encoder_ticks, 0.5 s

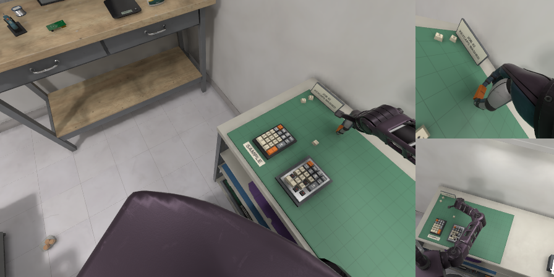R joints 74 47 -99 75 47 -45 66, 611 -282 45, 0 -1 -100, 97 -24 0, 19, tips 13 17 104, 12 60 105, 6 37 55, -8 34 50, -18 34 46. Torso joints 737. Base. Camera 110 24 589, 42 20 -89, 42 -91 0
2887,2577,919,2905,2578,1534,2802,19,13,17,104,12,60,105,6,37,55,-8,34,50,-18,34,46,737,0,0,2048

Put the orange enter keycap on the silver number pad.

2964,2728,797,3073,2942,1762,2140,3,13,23,104,13,54,104,6,37,55,-8,35,49,-18,34,46,737,0,0,2048
